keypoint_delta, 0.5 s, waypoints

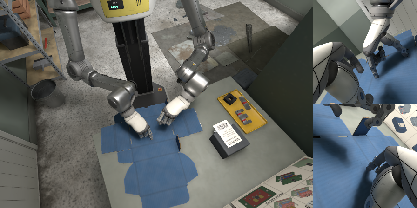R -91 750 289, 1 100 -2, 70 -2 -71, 71, tips 9 -10 132, 17 107 136, 7 47 80, -11 44 71. L 20 681 312, -26 94 -23, 70 34 63, 30, tips 14 -19 123, 16 -83 124, 7 -47 80, -11 -44 71. Base. Camera 766, -3 86 51, 100 3 0

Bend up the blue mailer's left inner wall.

R500505501511500490490501511t501505501i501493501m500500500r500500500 L525557503503502502497498496t500500500i500500499m500500499r500500500 B500500500
